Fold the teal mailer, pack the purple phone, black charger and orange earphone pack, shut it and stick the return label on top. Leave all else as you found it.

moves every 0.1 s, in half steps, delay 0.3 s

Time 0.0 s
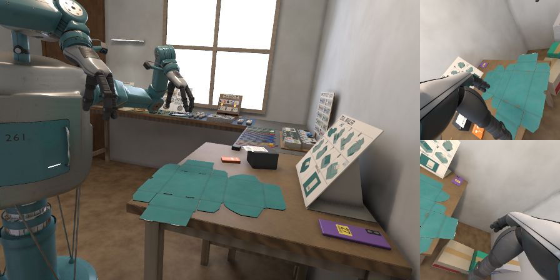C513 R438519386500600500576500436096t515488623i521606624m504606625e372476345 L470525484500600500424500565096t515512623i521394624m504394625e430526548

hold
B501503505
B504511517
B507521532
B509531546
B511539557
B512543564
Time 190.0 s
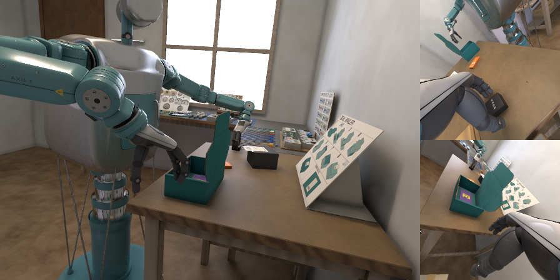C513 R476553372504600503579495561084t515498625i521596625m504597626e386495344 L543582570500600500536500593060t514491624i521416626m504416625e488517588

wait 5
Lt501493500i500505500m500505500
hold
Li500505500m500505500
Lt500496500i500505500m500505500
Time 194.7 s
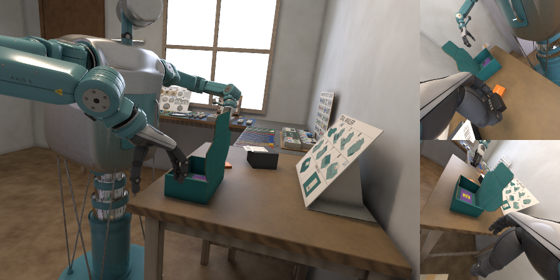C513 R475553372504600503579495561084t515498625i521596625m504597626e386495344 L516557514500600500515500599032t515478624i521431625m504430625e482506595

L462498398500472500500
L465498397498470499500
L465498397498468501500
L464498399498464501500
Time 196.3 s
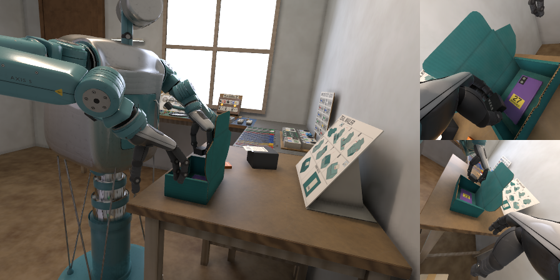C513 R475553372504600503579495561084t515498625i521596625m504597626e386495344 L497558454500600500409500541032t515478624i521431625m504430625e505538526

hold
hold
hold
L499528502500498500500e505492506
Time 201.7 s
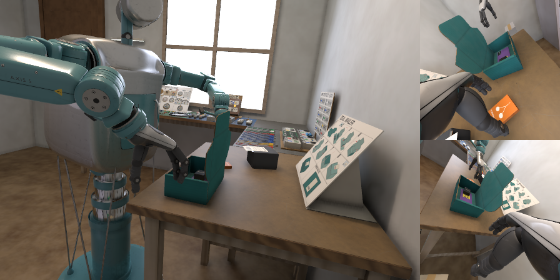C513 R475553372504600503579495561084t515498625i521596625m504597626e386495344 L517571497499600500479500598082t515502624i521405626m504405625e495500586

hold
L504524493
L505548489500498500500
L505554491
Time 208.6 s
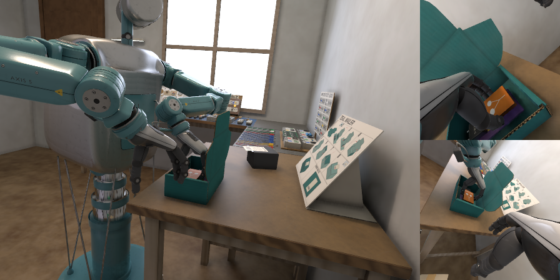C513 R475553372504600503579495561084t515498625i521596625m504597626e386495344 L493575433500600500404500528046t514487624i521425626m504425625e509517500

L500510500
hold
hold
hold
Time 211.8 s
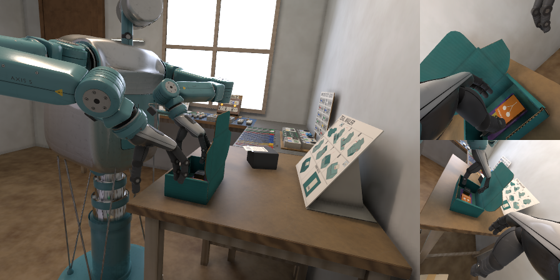C513 R475553372504600503579495561084t515498625i521596625m504597626e386495344 L489558434500600500404500528061t515492624i521415626m504415625e511506498

B460482511
B453479513
B453479513
B459482512
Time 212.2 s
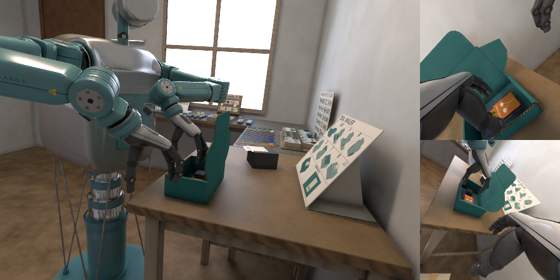C513 R468554373504600503578495563084t515498625i521596625m504597626e377495343 L481558435500600500404500527061t515492624i521415626m504415625e498506500

B470487509
B484493505
hold
hold
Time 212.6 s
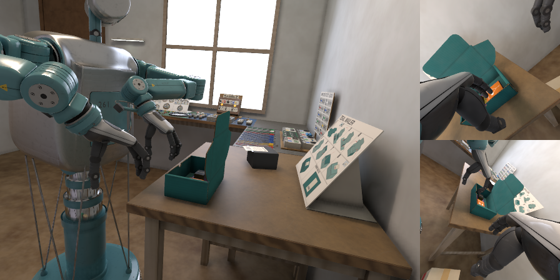C513 R449553374504600504575494566084t515498625i521596625m504597626e362495340 L459558436501600500403501523061t515492624i521415626m504415625e477506501

hold
hold
hold
hold
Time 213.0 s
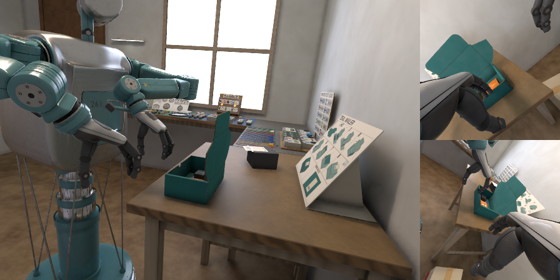C513 R449554374504600504575495566084t515498625i521596625m504597626e362495340 L459558436500600500403500523061t515492624i521415626m504415625e477506502

hold
R520488510516518503500t500505500i500493501m500495500 L516498524497502497500t500495500i500504500m500504500
R540476521532534506500t500510500i500488501m500489500 L533496548492504493500
R551470526538542507500t500511500i500488500m500489500 L543496559490504493500t500498500i500500499m500501500
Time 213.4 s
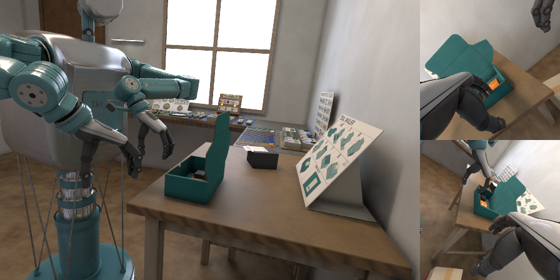C513 R449553374504600505576494565083t515498625i521596625m504596626e362495340 L459558437500600499403501523061t515491624i521415626m504416625e477506502

R549472525538542507500t500510500i500491500m500488500 L543496557489502495500t500492500i500504500m500503500
R547472525538542505500t500510500i500490500m500488500 L541494557490502493500t500499500i500502500m500501500e516486584
R546472527538542505500t500510500i500489500m500488500 L541494557490504493500t500495500i500505500m500503500e511484587
R546472527536542507500t500510500i500494500m500494500 L541496557492504493500t500502500i500499500m500499500e505488587
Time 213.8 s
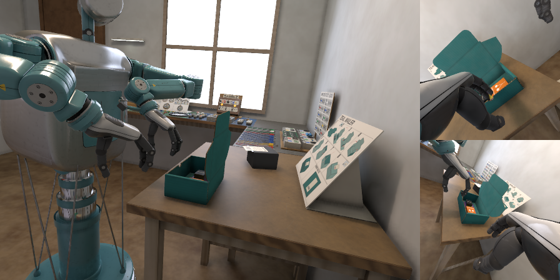C513 R458548379504596527590485540059t516509625i521583626m504584626e366496340 L467557447505600493403507525053t515487624i521418625m504419625e481505517

R546474527536542507500t500508500i500494500m500494500 L541496557492504493500t500502500i500499500m500499500e499492592
R546472527538542505500t500504499i500493499m500496499 L541496557490504493500m500499500e492490594
R546472529540540506500t499500500i500497500 L539496556490504493500
R556468530542536507500t500503499i500497499m500498499 L539500550492502493500
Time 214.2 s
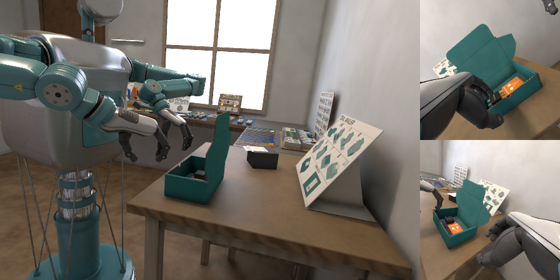C513 R468542386511586550599484506037t515521625i521573626m504573626e371497339 L476556459510598485405514527050t515485624i521420625m504420625e482502536

R566462529544530505500t501512498i500493498m500496499 L536508540493502496500
R577458528547520502500t500502500i500500499m500500501 L526518525
R582456527549508498500i500504501 L518524510498500499500
R583458530545502497500t499495501 L513528500
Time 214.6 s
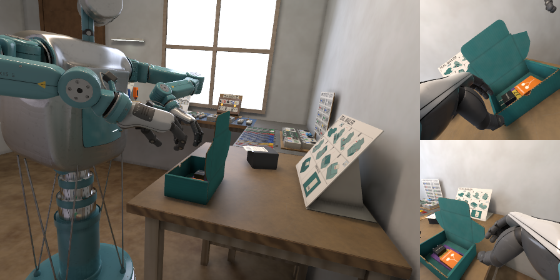C513 R481534393523569569597491477027t516526624i521566625m504568625e378498339 L484556469514597479406520528051t515486624i521420625m504419625e479502554

R579462535539500497500m500501500 L511528497
R556480542526500497500e557514518 L507526498e499508496
R532498545513500498500 L502522499
R519506548 L498520499
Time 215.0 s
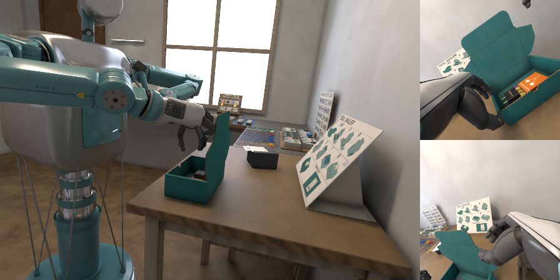C513 R500523402526541588596500472031t515524624i521570626m504570626e394503342 L488562470514596478406520528051t515486624i521420625m504419625e478505556

R516510549 L500520500
R516512551 L502518501
R513512546 L500518500
R508506528 L498518501
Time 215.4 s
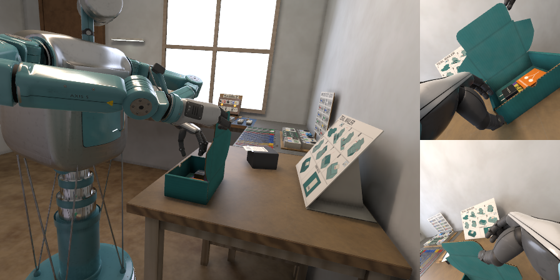C513 R504524411526537589596500472031t515524624i521570626m504570625e402502345 L488566470514596478406520528051t515486624i521420625m504420625e477507556

L499518502501500502500
L499516502
Lm499499502
Lm499499503
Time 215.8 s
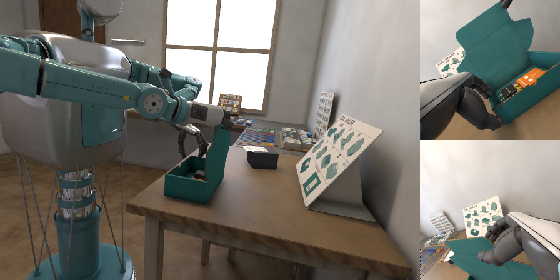C513 R505526417526537589596500472031t515524624i521570626m504570625e407498347 L488567469517596477407523528051t515486624i521420625m505420624e477508556

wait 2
R504502499 Lm499498503
hold
R502502499
hold
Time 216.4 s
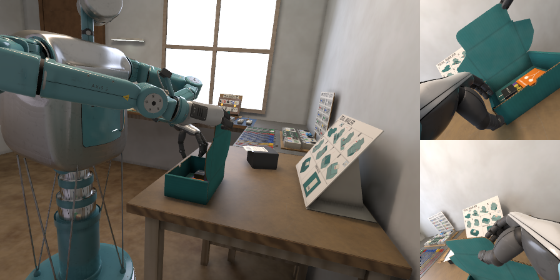C513 R506526417526537589596500472031t515524624i521570626m504570625e407498347 L488566469517596477407523527051t515486624i521420625m504420625e477508556

hold
Lm499497503
Rt500505500i500494500m500495500
hold
Rt500505500i500494500m500494500
Rt500504500i500494500m500494500
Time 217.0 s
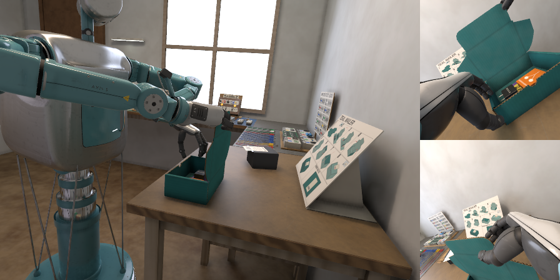C513 R506526417526538589596500472031t515524624i521570626m504570625e407498347 L488566469517596477407523527051t515486624i521420625m504420625e477508556

Rt500504500i500494500m500494500
Rt500504500i500494500m500494500 Lm499496502
Rt500504500i500494500m500494500
Rt500504500i500494500m500494500
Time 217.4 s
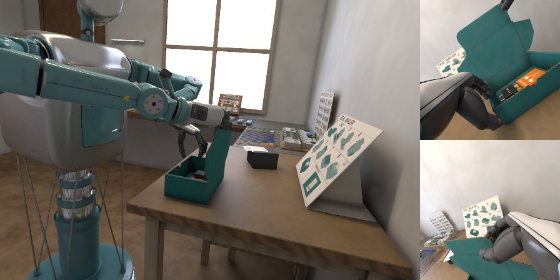C513 R506526417526538589596500472016t515530624i521561626m504562626e407498347 L488566469517596477407523527051t515486624i521420625m504420625e477508556

Rt500504500i500493499m500494499
Rt500505500m500495499
Rt500505500m500497500
Rt500506498i500496498m500498499 Lm499496502
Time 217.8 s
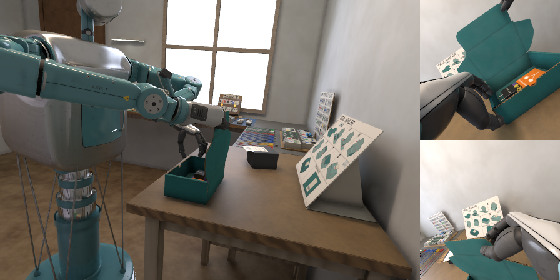C513 R506526417526538589596500472004t515535624i521554626m504554626e407498347 L488566469517596477407523527051t515486624i521420625m504420625e477508556

Rt502516493i499489495m501495497
Rt503526488i498482492m501491495
Rt503528487i498482491m501491495
Ri498481491m501490495 Lm499495503
hold
